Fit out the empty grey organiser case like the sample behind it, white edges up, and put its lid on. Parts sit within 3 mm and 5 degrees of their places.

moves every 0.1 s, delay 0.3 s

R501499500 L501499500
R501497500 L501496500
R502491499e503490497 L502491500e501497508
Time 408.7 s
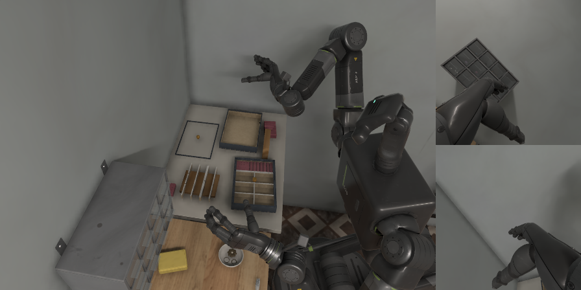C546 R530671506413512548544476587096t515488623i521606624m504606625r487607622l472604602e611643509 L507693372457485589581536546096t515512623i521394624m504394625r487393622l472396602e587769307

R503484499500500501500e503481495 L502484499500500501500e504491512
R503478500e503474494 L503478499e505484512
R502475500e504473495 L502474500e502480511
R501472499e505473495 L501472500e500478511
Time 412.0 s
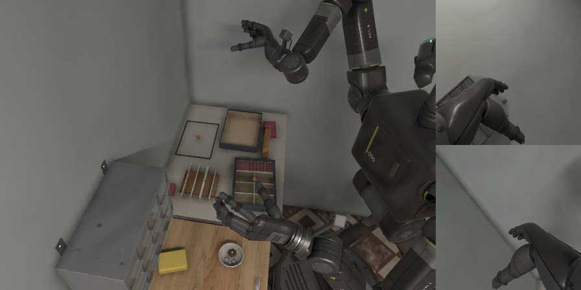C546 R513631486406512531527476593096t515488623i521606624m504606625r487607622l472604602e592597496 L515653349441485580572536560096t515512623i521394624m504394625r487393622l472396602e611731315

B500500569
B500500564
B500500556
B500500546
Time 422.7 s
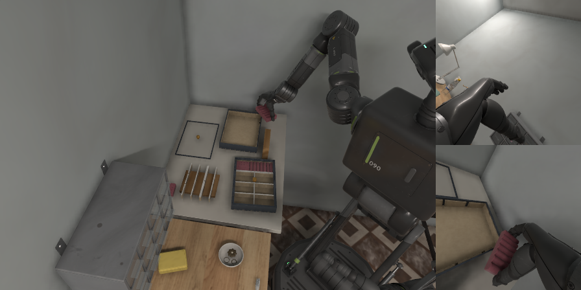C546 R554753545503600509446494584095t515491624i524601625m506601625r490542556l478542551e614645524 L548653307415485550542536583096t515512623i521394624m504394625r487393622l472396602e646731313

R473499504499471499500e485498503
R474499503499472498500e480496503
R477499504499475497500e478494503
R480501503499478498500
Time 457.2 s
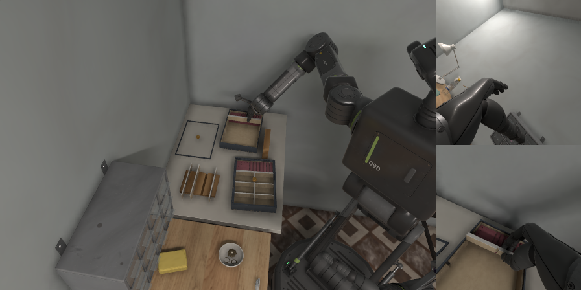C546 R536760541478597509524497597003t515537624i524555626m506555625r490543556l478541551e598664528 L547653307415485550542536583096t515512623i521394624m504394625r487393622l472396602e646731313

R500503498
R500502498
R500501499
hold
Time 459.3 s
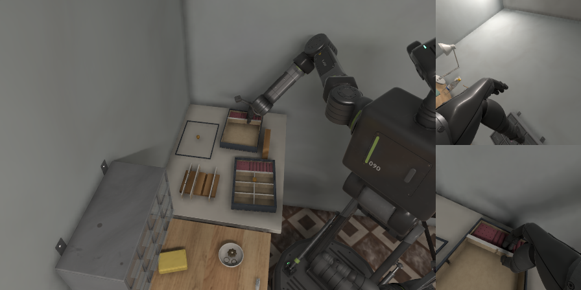C546 R536760541478597509524497597018t515531625i524563626m507566626r490541564l479539558e597664528 L547653307415485550542536583096t515512623i521394624m504394625r487393622l472396602e646731313

R492497507509502495500m500498500
R493501505507502496500
R497506502504501498500
R500509500
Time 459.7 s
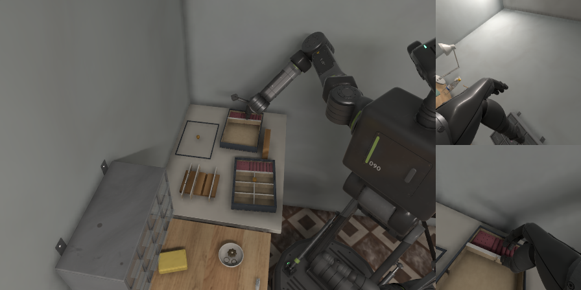C546 R534757544484597519526485595017t515531625i524563626m507563626r490541565l479539560e591664528 L547653307415485550542536583096t515512623i521394624m504394625r487393622l472396602e646731313

R500509499
R499503498
R499488497
R496477492501497500500
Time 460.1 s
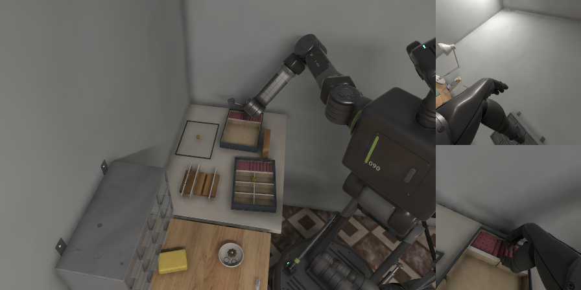C546 R533761545485596523526481595017t515531625i524563626m507563626r490541566l479539560e587666528 L547653307415485550542536583096t515512623i521394624m504394625r487393622l472396602e646731313

R488475480502491499500
R480481470502485499500
R475489464503482500500
R474495462503482500500e480502497
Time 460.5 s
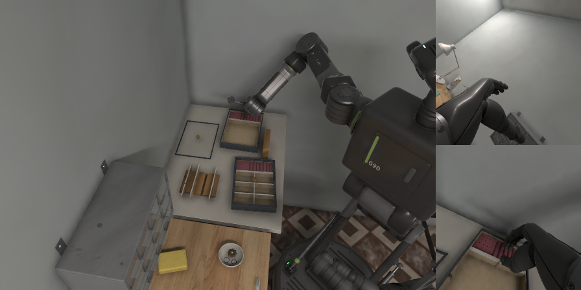C546 R531754541484596523521480596017t515531625i524563626m507563626r490541566l479539560e588663528 L547653307415485550542536583096t515512623i521394624m504394625r487393622l472396602e646731313

R474497461503482500500e478505496
R475497461503482500500
R475497461502481500500
R475498462502481499500
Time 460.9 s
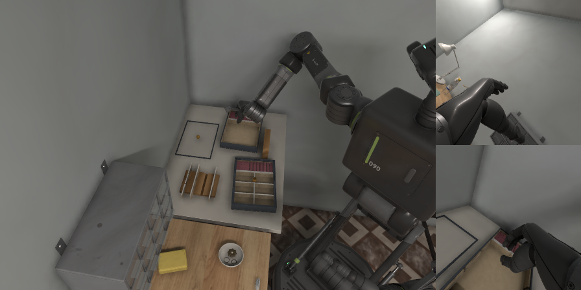C546 R519751526479595522495476597017t515531625i524563626m507563626r490541566l479539560e580663527 L547653307415485550542536583096t515512623i521394624m504394625r487393622l472396602e646732313

R474498462503481498500
R474497462503482498500
R474497462502482497500
R475498463502482496500
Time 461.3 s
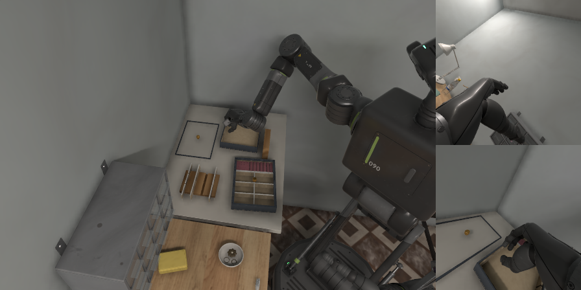C546 R508750510475595519468473591017t515531625i524563626m507563626r490541566l479539560e569664524 L547653307415485550542536583096t515512623i521394624m504394625r487393622l472396602e646731313

R475498464502482496500
R475498464502482496500
R475498464502482495500
R476499465502482494500
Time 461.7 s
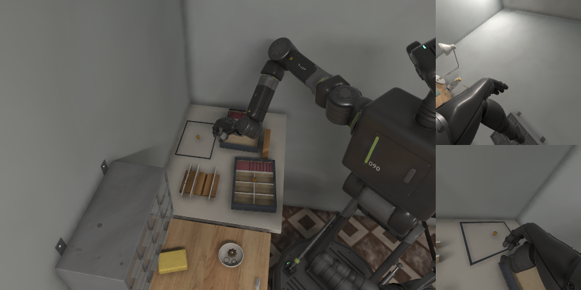C546 R497750494475596516444473578017t515531625i524563626m507563626r490541566l479539560e559665519 L547653307415485550542536583096t515512623i521394624m504394625r487393622l472396602e646731313

R476499465502482494500
R475499465502483494500
R476499465502483493500
R476499465502483493500
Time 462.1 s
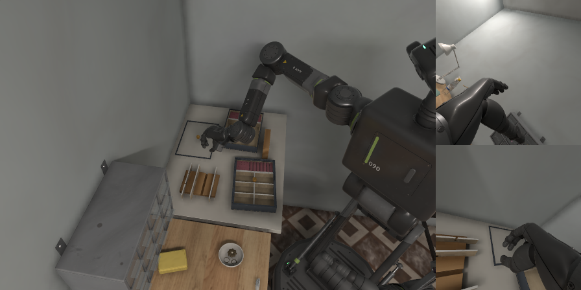C546 R487750479480597513423476559017t515531625i524563626m507563626r490541566l479539560e551666514 L547653307415485550542536583096t515512623i521394624m504394625r487393622l472396602e646731313

R476499465502483493500
R477500466502483493500
R477502467502483493500
R480506472501486495500e481501482
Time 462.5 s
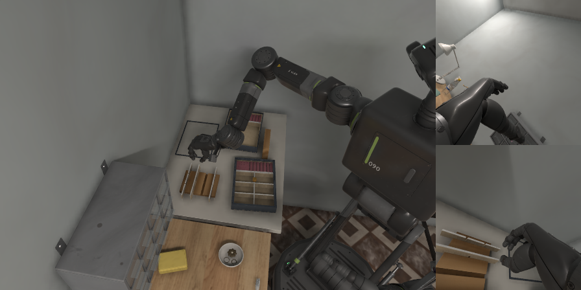C546 R476750464487598512409484537017t515531625i524563626m507563626r490541566l479539560e543668508 L547653307415485550542536583096t515512623i521394624m504394625r487393622l472396602e646731313

R487514484501491497500
R494515494500496499500
R500510500
R501502500
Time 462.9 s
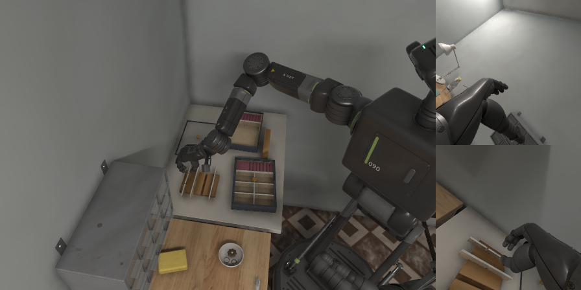C546 R468753453493599512402491518017t515531625i524563626m507563626r490541566l479539560e535669500 L547653307415485550542536583096t515512623i521394624m504394625r487393622l472396602e646731313

R501499500500500500500
hold
hold
hold
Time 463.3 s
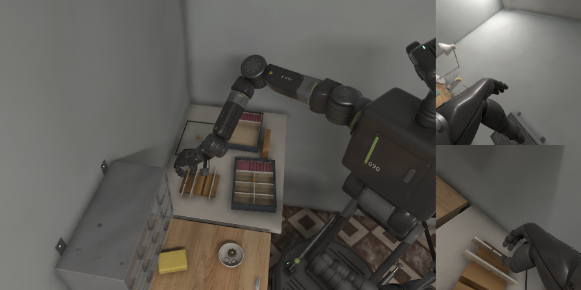C546 R468756453493599512402492517017t515531625i524563626m507563626r490541566l479539560e534670499 L547653307415485550542536583096t515512623i521394624m504394625r487393622l472396602e646731313

hold
R502498500
hold
R501498500
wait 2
R500506500
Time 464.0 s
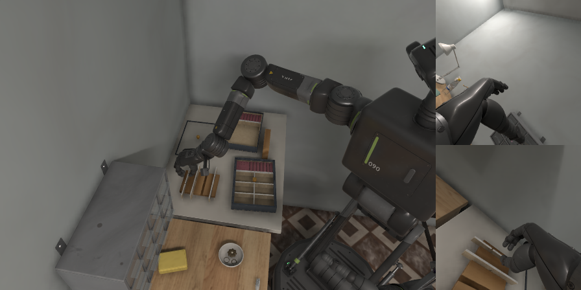C546 R468756453493599512402492517017t515531625i524563626m507563626r490541566l479539560e534670500 L547653307415485550542536583096t515512623i521394624m504394625r487393622l472396602e646731313

R500513501
R500515502
R500514502
R500513502
R500510501
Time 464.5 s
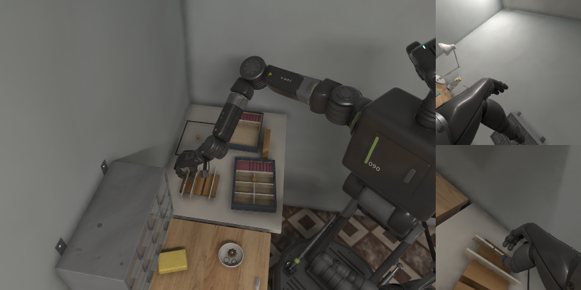C546 R467761454493599512402492517017t515531625i524563626m507563626r490541566l479539560e533671498 L547653307415485550542536583096t515512623i521394624m504394625r487393622l472396602e646731313

R501505500
hold
hold
Rt500504500i500496500m500497500
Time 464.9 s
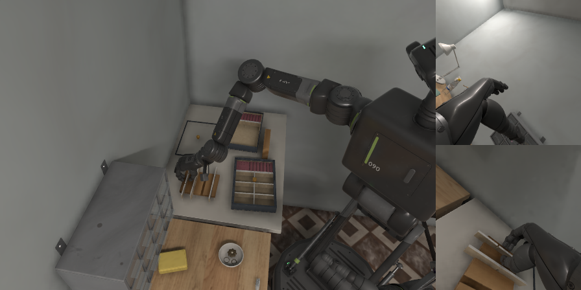C546 R467765454494599512402492517017t515531625i524563626m507563626r490541566l479539560e532672496 L547653307415485550542536583096t515512623i521394624m504394625r487393622l472396602e646731313

Rt500506500i500493500m500494500
Rt500506500i500493500
Rt500506500i500493500m500494500
Rt500505500i500493500m500494500
Rt500506499m500494499
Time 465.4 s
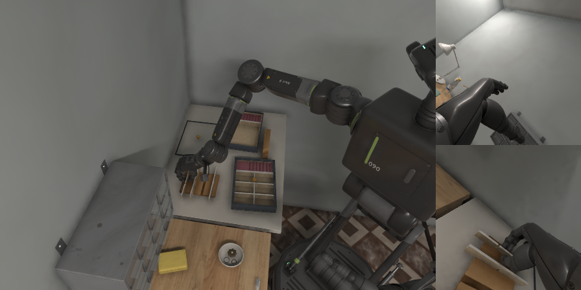C546 R467765454493599512402492517008t515535625i524558626m507558626r490541566l479539560e532672496 L547653307415485550542536583096t515512623i521394624m504394625r487393622l472396602e646731313

Rt500506498i499496498m499498499
Rt501511496i498495498m499498498r500500498l500500498
R501498500t501516494i498494497m499496497r500500497l501500497
R501487500t502516494i498495497
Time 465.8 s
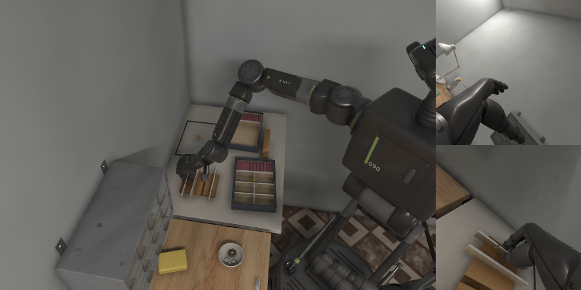C546 R467765454493599512402491517000t515537626i525552626m507553626r490541566l479539560e532672496 L547653307415485550542536583096t515512623i521394624m504394625r487393622l472396602e646731313

R501475501t502515495r500500497l501501497
R506469507500500501500r500500497
R514469514
R525478526500500502500i500497498r499500497l500500498
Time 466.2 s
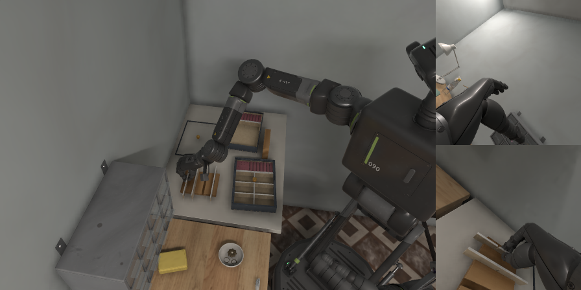C546 R467762454493599512402491517000t514538625i523551626m506554625r490541563l479539557e534671499 L547653307415485550542536583096t515512623i521394624m504394625r487393622l472396602e646731313

R534488536501500504500
R537495541501500504500
R538496541500500503500i499497498r500501498l500501498e547493532
R538496541500500502500e550493528
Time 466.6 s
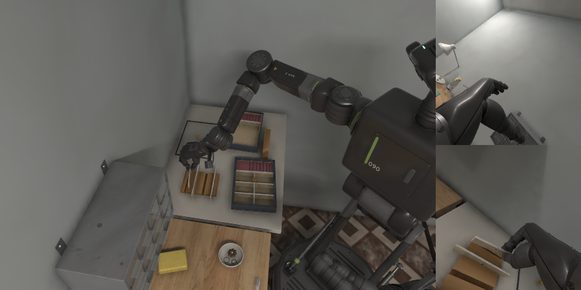C546 R474752463491599512402489517000t514538625i523550626m506554625r490541559l479540554e546667511 L547653307415485550542536583096t515512623i521394624m504394625r487393622l472396602e646731313

R537496540500500502500e552492524
R537497541500501501500t504515495i499497498r500501499l500501499e553489520
R537499541
R537499541500501498500
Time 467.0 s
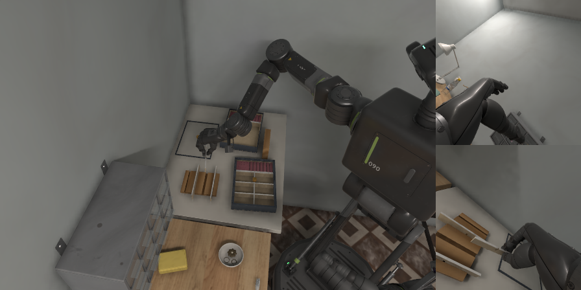C546 R490750481486598512403484517000t514538625i524550626m506554625r490541557l478541552e567664523 L547653307415485550542536583096t515512623i521394624m504394625r487393622l472396602e646731313

R536499540
R536500540500501497500
R535501540500501496500
R534502540500501496500
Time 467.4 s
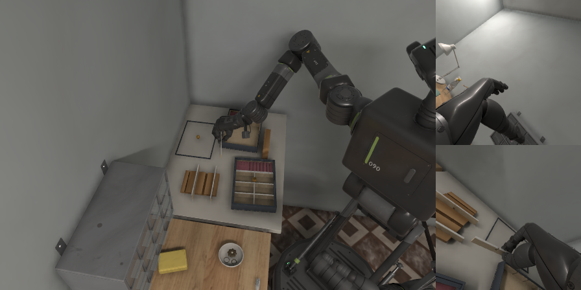C546 R506750498487598512403485518000t514538625i523550626m506554625r490542556l478542551e588658528 L547653307415485550542536583096t515512623i521394624m504394625r487393622l472396602e646732313

R532503537500501496500
R522509525
R511515512
R503511503
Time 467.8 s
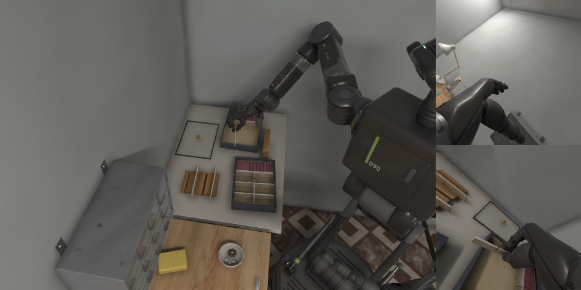C546 R521751516492599512402490520000t514538625i523550626m506554625r490542556l478542551e603651527 L547653307415485550542536583096t515512623i521394624m504394625r487393622l472396602e646732313

hold
R500499499
hold
hold
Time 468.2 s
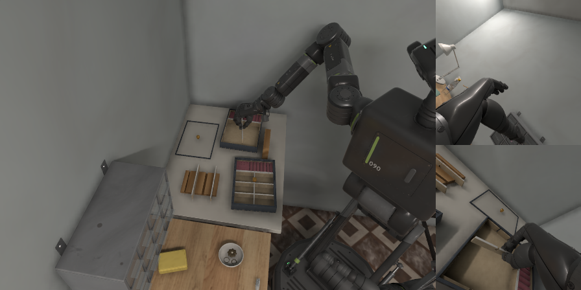C546 R526756521493599512402491520000t514538625i523550626m506554625r490542556l478542551e606654527 L547653307415485550542536583096t515512623i521394624m504394625r487393622l472396602e646732313

hold
hold
R499499498
hold
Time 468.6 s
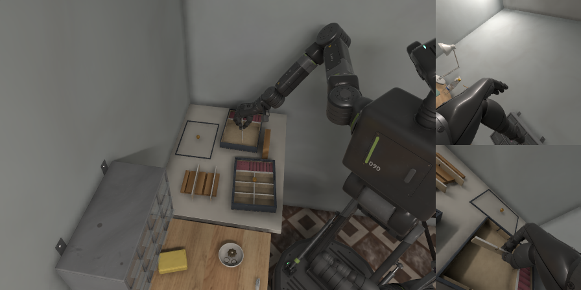C546 R526756521493599512402491520000t514538625i523550626m506554625r490542556l478542551e606654527 L547653307415485550542536583096t515512623i521394624m504394625r487393622l472396602e646732313

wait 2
R499497499500503500500
R499495499499506499500
R499496498499508499500
R499499498499509500500
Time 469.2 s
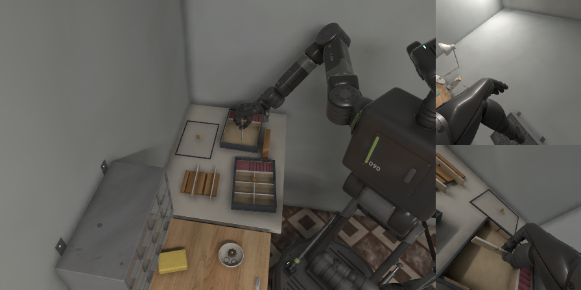C546 R526756521493599512403491520000t514538625i523551626m506554625r490542556l478542551e605654527 L547653307415485550542536583096t515512623i521394624m504394625r487393622l472396602e646732313

R499501498499508500500t505515494i499497498r500501499
R499502499500506500500
R499501499500504500500
hold
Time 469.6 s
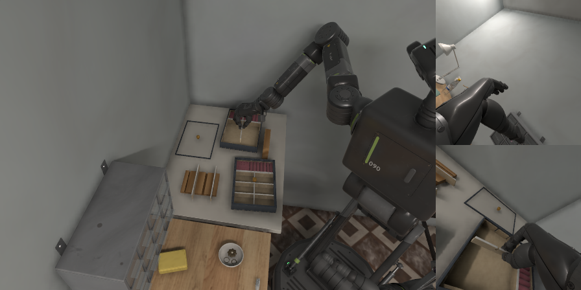C546 R526755521495599511406492532000t514538625i523551626m506554625r490542556l478542551e604654527 L547653307415485550542536583096t515512623i521394624m504394625r487393622l472396602e646732313

hold
R500499499
R500501499500499501500
R499503500499498501500
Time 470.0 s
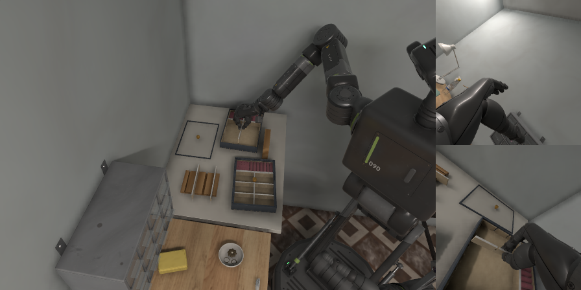C546 R525756521496599511407492536000t515538624i523551626m506554625r490543556l478542551e603655528 L547653307415485550542536583096t515512623i521394624m504394625r487393622l472396602e646732313

R498504500499499501500
R498504499
R499504498
R500504498
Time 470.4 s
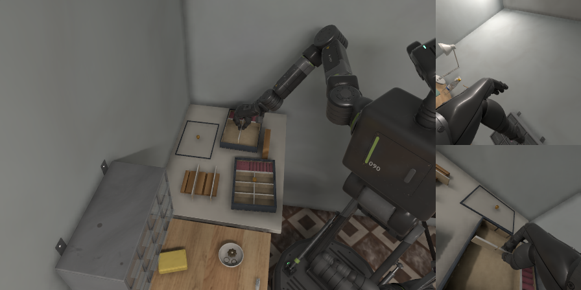C546 R525757521495599510407492535000t515538624i523551626m506554625r490543556l478542551e604657528 L547653307415485550542536583096t515512623i521394624m504394625r487393622l472396602e646732313

R501502498
R502500498
R504500498
R504500498501500500500
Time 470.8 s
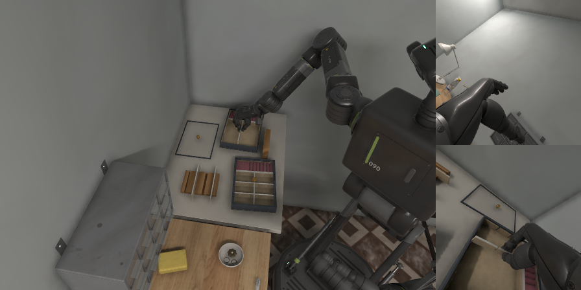C546 R525759521494599510407491535000t515538624i523551626m506554625r490543556l478542551e604659528 L547653307415485550542536583096t515512623i521394624m504394625r487393622l472396602e646732313

R501500498
R498500499
R497500499
R497500499
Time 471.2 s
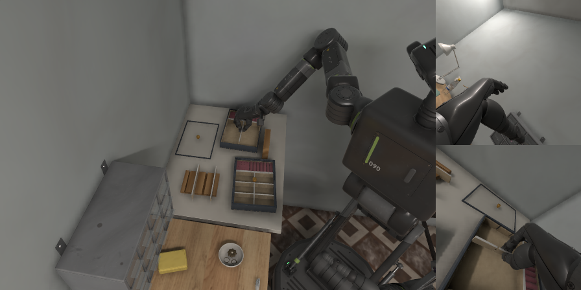C546 R526759521494599510407491535000t515538624i523551626m506554625r490543556l478542551e605659528 L547653307415485550542536583096t515512623i521394624m504394625r487393622l472396602e646732313

R499501499
R501503499
R501504499
R500504499
